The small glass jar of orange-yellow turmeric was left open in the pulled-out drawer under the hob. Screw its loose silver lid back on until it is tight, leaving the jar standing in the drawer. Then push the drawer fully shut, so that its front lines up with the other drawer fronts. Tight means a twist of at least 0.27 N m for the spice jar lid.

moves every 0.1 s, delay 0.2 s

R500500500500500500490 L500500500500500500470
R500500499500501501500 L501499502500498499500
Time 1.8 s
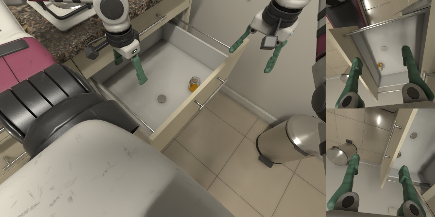C564 R567588334500600500426500567100e568545275 L476600332500600500426500567100e418535325

R501501499501503503500 L503497506500495499500
R503503497501507506500 L506495511500489498500
R504505496501510508500 L509493518500484496500
R505506495502513510500 L510491524500479495500
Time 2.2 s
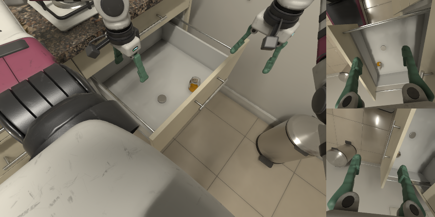C564 R567588334497600501428497570090e569546275 L477599334502600500422501563100e418536325

R507507494503516512500 L512489529499475494500
R507508492503518513500 L513488531498473494500
R507508492503518514500 L513489532498473494500
R507508491503518513500 L514490533498473495500
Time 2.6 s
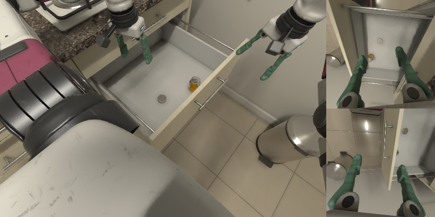C564 R569591332482598507447484583090e575554271 L482594345510600500406509533070e419543327

R507508490502518512500 L515491532498473495500
R507508490502518512500 L516494532498472496500
R506508489503519512500 L518496531498472497500
R507508489503519512500 L520500530497472499500
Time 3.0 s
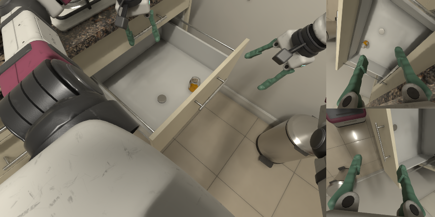C564 R572594327467593518476473593090e582567264 L488590359517598501402517492070e427554332

R507508489503519511500 L521504528497472500500
R507508488503519511500 L521509524497472501500
R507508488503518512500 L521514520497472502500
R507507488503518511500 L519520516497472503500
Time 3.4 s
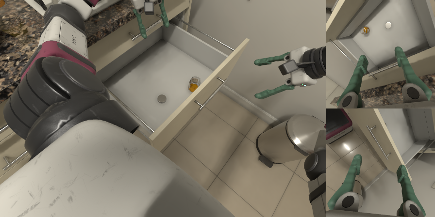C564 R575598323459585534509467594090e585580255 L496591372518598503414517451070e441563339

R507507488502519511500 L517525511497472504500
R507508487503519511500 L514530506497472504500
R507508487503519511500 L512535501498473505500
R507507487503519511500 L508538496498473505500
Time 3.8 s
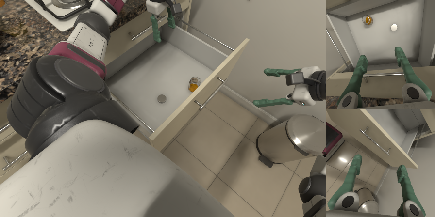C564 R579601317457576550541468585090e586591244 L504600378512599502442509419070e455569341

R508507487503519511500 L505541492498473505500
R508507487503519511500 L501543488498473504500
R508507487503519511500 L498545485499472504500
R507507487503518511500 L496546484499473503500
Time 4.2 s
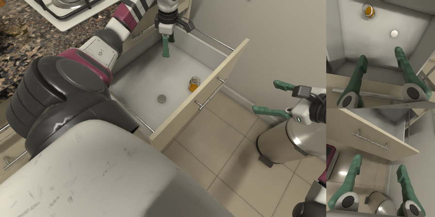C564 R582604312463566565569473567090e585600231 L508618376503600501479502402070e462579338

R507507487503518511500 L494547483499474502500
R508507487503519511500 L493548482499474502500
R509507486503519511500 L492548482499474501500
R508507487503518510500 L492548484499474501500
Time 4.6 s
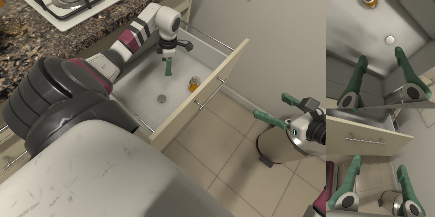C564 R586607306473558577589484543090e582607218 L506639368498600500520500402070e462590331

R506506489503515509500 L493548485500474501500
R505504491502511507500 L495548487500474500500
R504503494501508504500 L496546489501475499500
R502502497501505502500 L496542491501477499500
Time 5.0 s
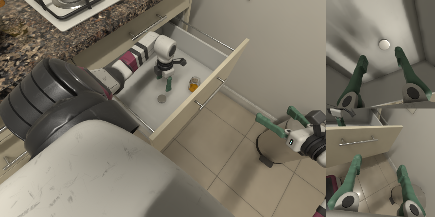C564 R589610300485551585598497519090e577611207 L503660361497600497556499417070e461599323

L497537494502478499500
L498531496502481499500
L499525496502485499500
L499518497502489499500
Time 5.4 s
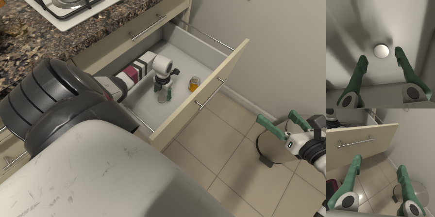C564 R590611299489550586599500513090e575612204 L501678358499600498582500442070e463604317

L499511498501493500500
L499506499500496500500
hold
hold
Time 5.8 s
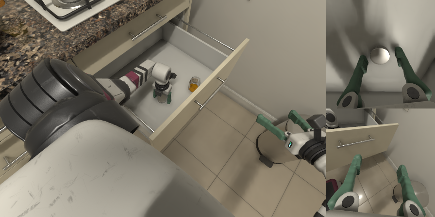C564 R590611299489550586599500513090e575612204 L501686357500600500589500455070e465605316

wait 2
L500501500
L499503501
L499505501
L499505501
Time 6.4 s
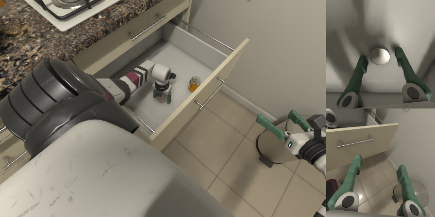C564 R590611299489550586599500513090e575612204 L501686357500600500590500456070e466605316

L500504501
L500506501
L500501501
hold
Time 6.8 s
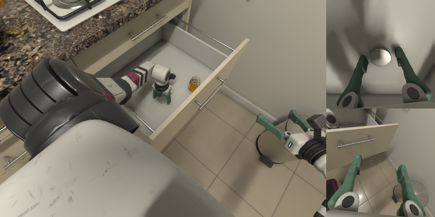C564 R590611299489550586599500513090e575612204 L501687358500600500590500456070e467604317

hold
hold
hold
hold
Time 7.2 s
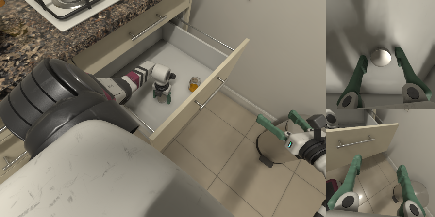C564 R590611299489550586599500513090e575612204 L501687357500600500590500456070e466604316

hold
L500500501
L500500501500500500490
L500500500500500500490
L500500500500500500490
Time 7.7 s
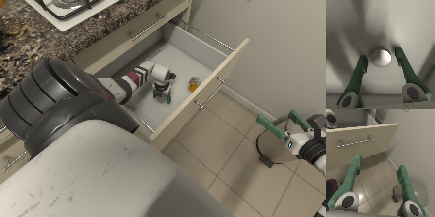C564 R590611299489550586599500513090e575612204 L501687357500600500590500456070e466604317

hold
hold
L500500500500500500467
hold
hold
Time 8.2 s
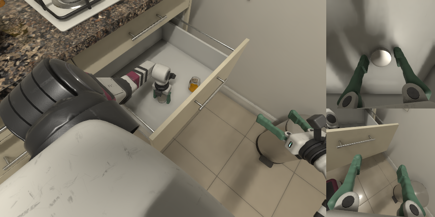C564 R590611299489550586599500513090e575612204 L501687358500600500590500456061e467604317

hold
hold
hold
hold
hold
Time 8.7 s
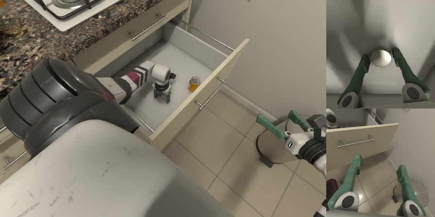C564 R590611299489550586599500513090e575612204 L501687358500600500590500456055e467604317

hold
hold
hold
hold
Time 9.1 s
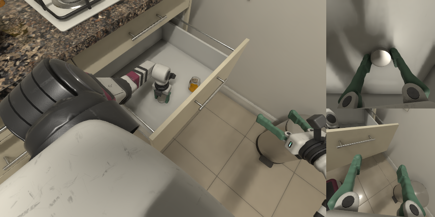C564 R590611299489550586599500513090e575612204 L501687358500600500590500456047e466604317

hold
hold
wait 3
L500497500500497500500
L501492500499492501500
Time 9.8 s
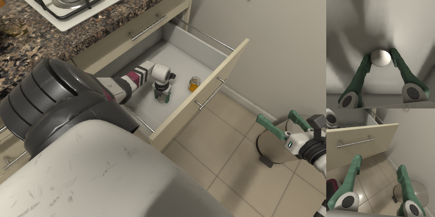C564 R590611299489550586599500513090e575612204 L501687358500600500590500456047e466604317

L505484502498486501500
L509476504498480501500
L514469505498475502500
L519464506497471503500
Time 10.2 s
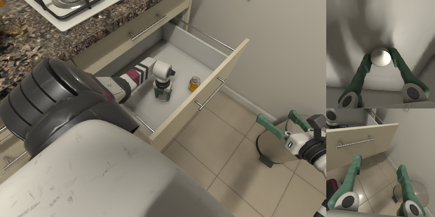C564 R590611299489550586599500513090e575612204 L502682358499600498596500471047e466604317

L523461509497469503500
L526460510498468503500
L527459511499469503500
L528459511500469502500
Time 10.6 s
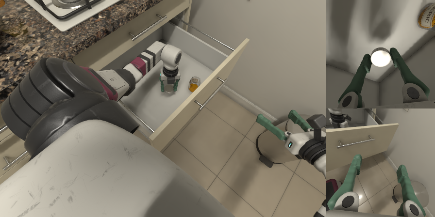C564 R590611299489550586599500513090e575612204 L511666361497600494599504515047e470600322

L529460510500468502500
L529460510500468502500
L529459510501469502500
L529459510502469501500
